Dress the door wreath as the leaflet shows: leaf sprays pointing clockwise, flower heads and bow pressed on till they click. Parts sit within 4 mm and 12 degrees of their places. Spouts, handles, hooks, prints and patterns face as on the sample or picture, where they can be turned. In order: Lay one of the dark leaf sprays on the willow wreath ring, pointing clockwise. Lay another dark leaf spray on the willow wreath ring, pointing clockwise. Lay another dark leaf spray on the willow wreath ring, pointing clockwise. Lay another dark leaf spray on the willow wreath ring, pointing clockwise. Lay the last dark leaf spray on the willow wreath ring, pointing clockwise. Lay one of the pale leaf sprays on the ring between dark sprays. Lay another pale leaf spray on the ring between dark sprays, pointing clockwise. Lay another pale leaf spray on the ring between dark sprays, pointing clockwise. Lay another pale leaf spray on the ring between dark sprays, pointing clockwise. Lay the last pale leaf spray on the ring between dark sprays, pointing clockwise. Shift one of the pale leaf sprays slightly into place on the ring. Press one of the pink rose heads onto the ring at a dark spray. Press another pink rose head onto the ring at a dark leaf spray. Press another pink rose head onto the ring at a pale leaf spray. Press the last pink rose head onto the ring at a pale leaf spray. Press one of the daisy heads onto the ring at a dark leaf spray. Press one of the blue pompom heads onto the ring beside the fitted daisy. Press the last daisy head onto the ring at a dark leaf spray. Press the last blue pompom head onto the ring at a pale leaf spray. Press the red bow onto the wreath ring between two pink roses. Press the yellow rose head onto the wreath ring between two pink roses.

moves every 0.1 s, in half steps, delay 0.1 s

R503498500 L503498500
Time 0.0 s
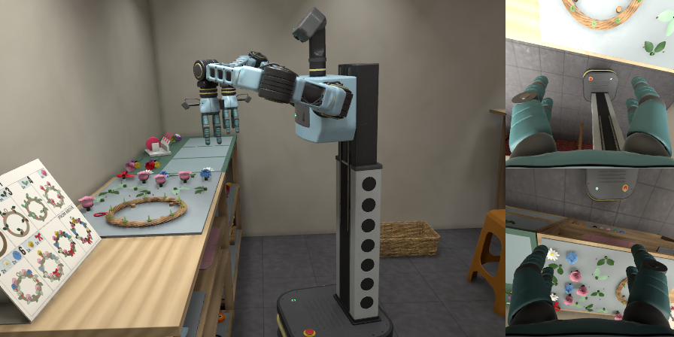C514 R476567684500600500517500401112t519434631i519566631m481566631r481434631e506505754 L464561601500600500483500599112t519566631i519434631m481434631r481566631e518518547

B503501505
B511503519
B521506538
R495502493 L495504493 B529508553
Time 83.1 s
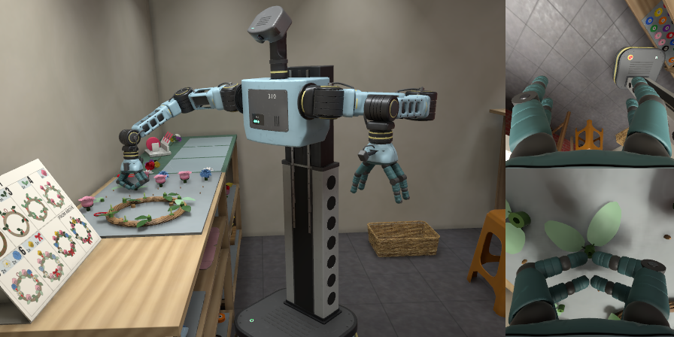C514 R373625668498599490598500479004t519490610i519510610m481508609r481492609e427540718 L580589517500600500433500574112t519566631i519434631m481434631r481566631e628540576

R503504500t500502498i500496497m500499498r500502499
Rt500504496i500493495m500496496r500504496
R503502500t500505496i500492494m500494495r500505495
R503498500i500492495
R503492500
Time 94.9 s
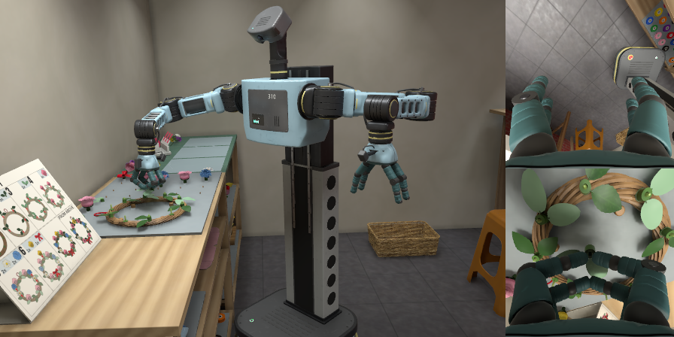C514 R405609607495599492587501451004t519491609i519510609m481506608r481494607e414548688 L580589517500600500433500574112t519566631i519434631m481434631r481566631e628541576

R597498364499460499500e507514364
R587498379497464500500
R569500408497472500500
R545498441497482500500
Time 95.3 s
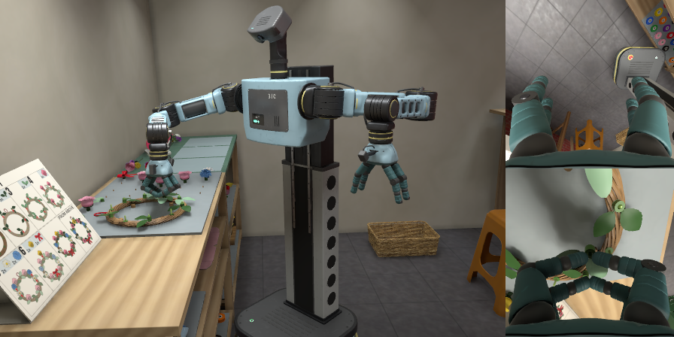C514 R421609584497600491596501473004t519491609i519510609m481506608r481494607e415550665 L580589517500600500433500574112t519566631i519434631m481434631r481566631e628540577

R522498469497490500500
R508500488
hold
hold
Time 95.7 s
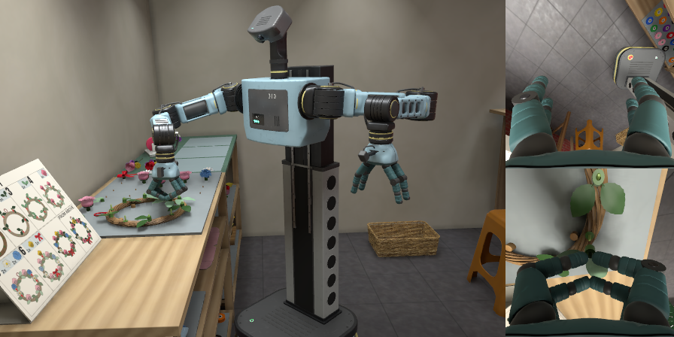C514 R427609576497599490598501481004t519491609i519510609m481506608r481494607e417551657 L581589517500600500433500574112t519566631i519434631m481434631r481566631e628540577

hold
R500500503
hold
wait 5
R497508506500506500500
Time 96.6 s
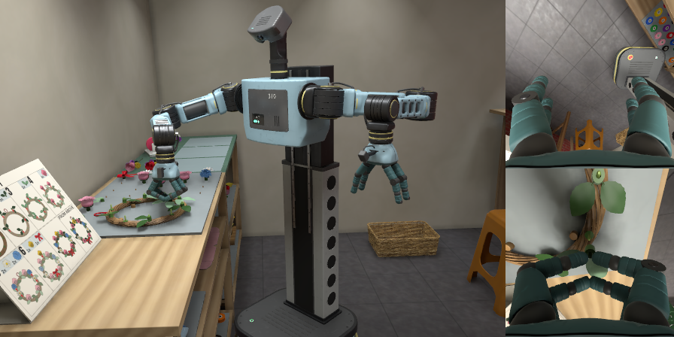C514 R427609576498599490598501481004t519491609i519510609m481506608r481494607e417551657 L581589517500600500433500574112t519566631i519434631m481434631r481566631e628540577

R496516507501510499500
R498526509501510499500
R499528507500508500500
R500524506
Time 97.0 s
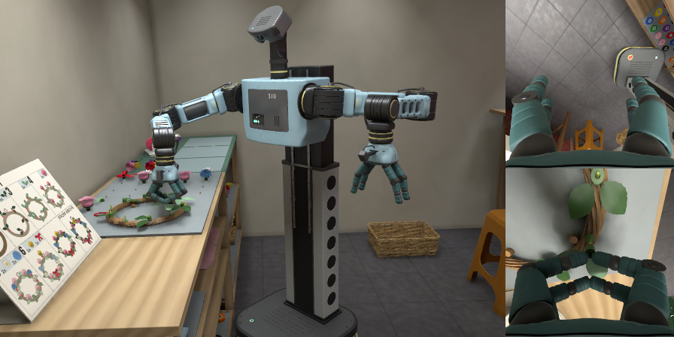C514 R426612577498600490597500477004t519491609i519510609m481506608r481494607e417552657 L581589517500600500433500574112t519566631i519434631m481434631r481566631e628540577

R500520503
R500516503
R500518503
R500520503
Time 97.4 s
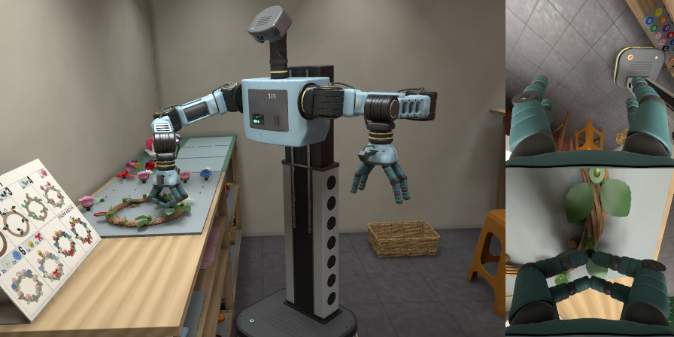C514 R426616577497599490597500476004t519491609i519510609m481506608r481494607e417554658 L581589517500600500433500574112t519566631i519434631m481434631r481566631e628540577

R500522503
R500520503
R500514503
R499510501
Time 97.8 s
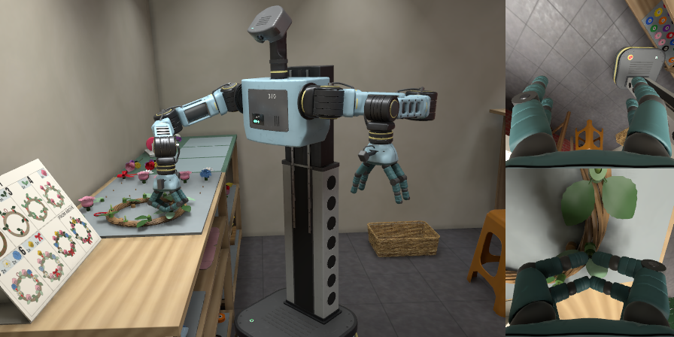C514 R426619577497599490597500476004t519491609i519510609m481506608r481494607e418555658 L581589517500600500433500574112t519566631i519434631m481434631r481566631e628540577

hold
hold
hold
R500500503
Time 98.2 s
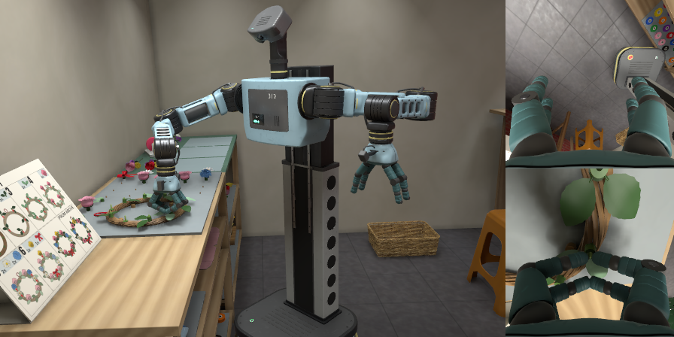C514 R426620577497599490597500476004t519491609i519510609m481506608r481494607e418556657 L581589517500600500433500574112t519566631i519434631m481434631r481566631e628540577

hold
Rt500503498i500495496m500497498r500503498
Rt500501500i500499500m500499500r500501500
R500498503499500499500t500498500i500502500m500502500r500498500
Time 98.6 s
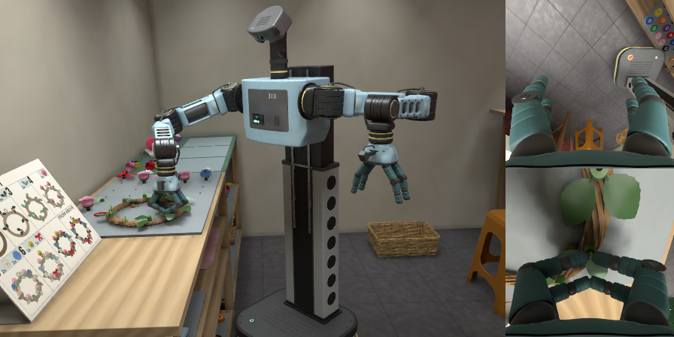C514 R426620577497599490597500476004t519491609i519510609m481506608r481494607e418556657 L581589517500600500433500574112t519566631i519434631m481434631r481566631e628540577

R500494503t500496500i500504500m500504500r500496500
R497482506t500494500i500507500m500507500r500493500
R492464512500502500500i500504500m500507501
R479450527r500495501
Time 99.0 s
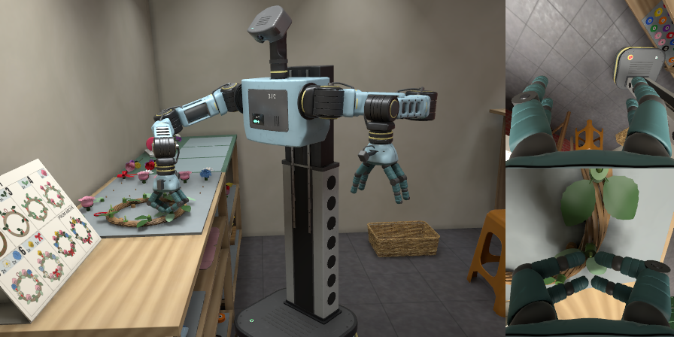C514 R426619577498599490597500476012t519486609i519515609m481510608r481489608e418555658 L580589517500600500433500574112t519566631i519434631m481434631r481566631e628540577

R458446551r500497501
R435456579500504500500m500502500
R414470603
R400486617501506499500
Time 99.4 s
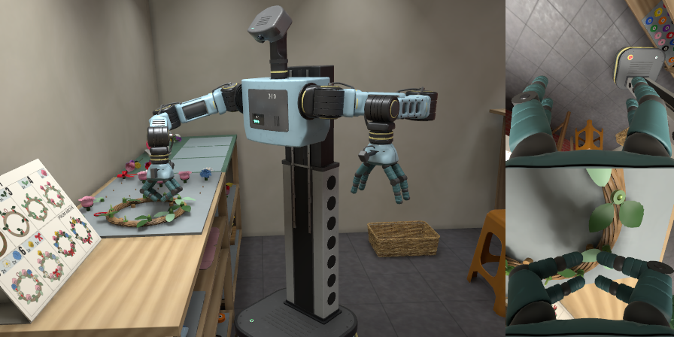C514 R417610587497599490596500474015t519485609i519516609m481515609r481486609e414551670 L581589517500600500433500574112t519566631i519434631m481434631r481566631e628540577

R394494625
R391498628501506499500
R391500628500506500500
R393500629
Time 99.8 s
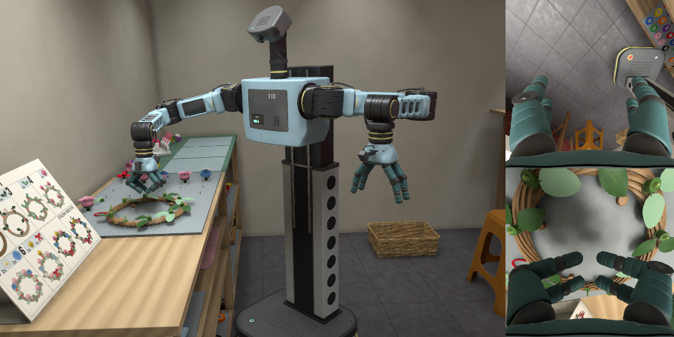C514 R401610605498599490596499471015t519485609i519516609m481515609r481486609e414549684 L580589517500600500433500574112t519566631i519434631m481434631r481566631e628540577

R390500629501506501500
R391500631501506501500
R390500629501506501500
R391498628501506501500
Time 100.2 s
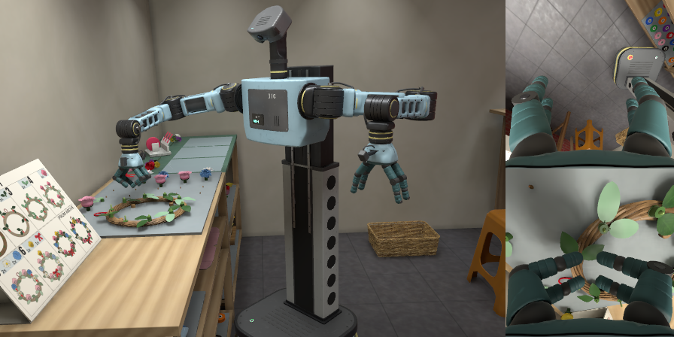C514 R383610626498599490595499468015t519485609i519516609m481515609r481486609e417546699 L580589517500600500433500574112t519566631i519434631m481434631r481566631e628540577

R391500628501506501500
R393500629501506501500
R394500628500506503500
R399498622e502494504
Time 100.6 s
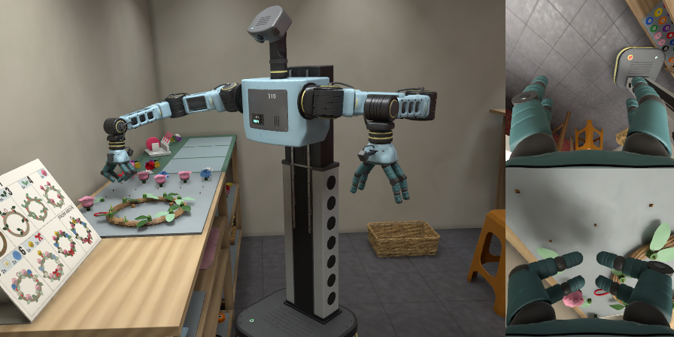C514 R365610647498599490594499465015t519485609i519516609m481515609r481486609e420544705 L580589517500600500433500574112t519566631i519434631m481434631r481566631e628540576

R411498606500504503500e492494491
R431498583501504501500
R454498555
R475498531
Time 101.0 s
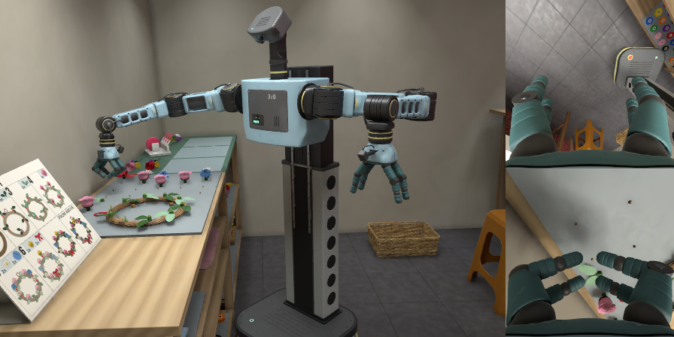C514 R351610663497599490593499463015t519485609i519516609m481515609r481486609e419543705 L580588517500600500433500574112t519566631i519434631m481434631r481566631e628541576

hold
hold
hold
hold
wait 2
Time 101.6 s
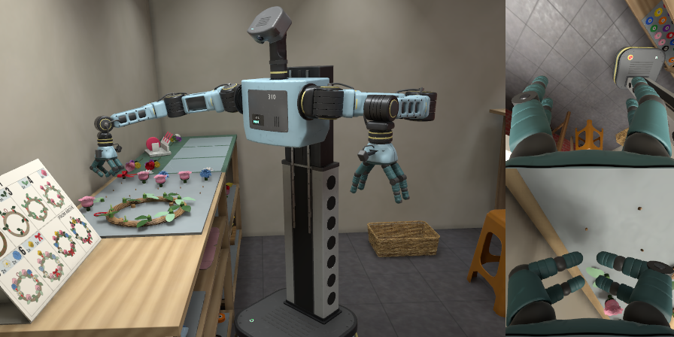C514 R349610666497599491593500463015t519485609i519516609m481515609r481486609e419543704 L580588517500600500433500574112t519566631i519434631m481434631r481566631e628541576

R501498499
hold
hold
R503498500
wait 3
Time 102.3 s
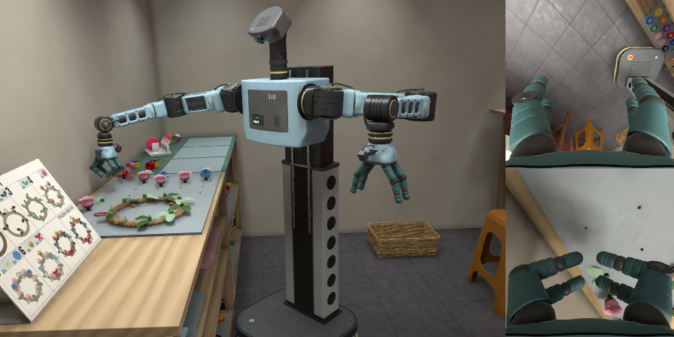C514 R349610666497599491593500463015t519485609i519516609m481515609r481486609e419543704 L580588517500600500433500574112t519566631i519434631m481434631r481566631e628541576

B505504503
B514512510
B525522517
B535531524
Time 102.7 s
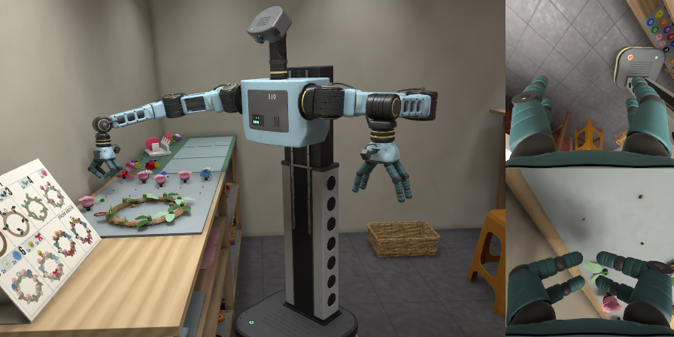C514 R348610659497599490593499464015t519485609i519516609m481515609r481486609e418543699 L582588515500600499431501573112t519566631i519434631m481434631r481566631e628541574

B541537528
B544540531
B544539530
B540535528
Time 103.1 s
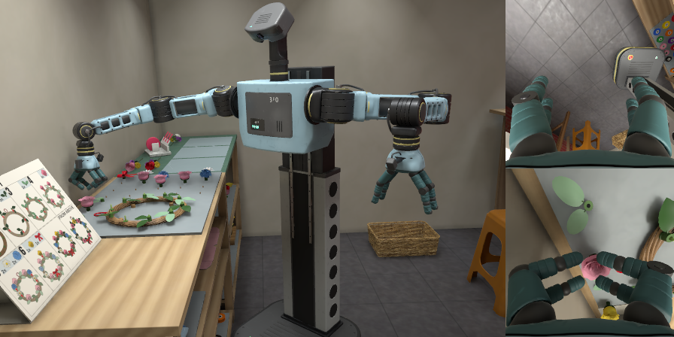C514 R345610618498600490596500472015t519485609i519516609m481515609r481486609e412543668 L591589494500600500425500567112t519566631i519434631m481434631r481566631e632541560

B532529523
B522521516
B511510508
hold
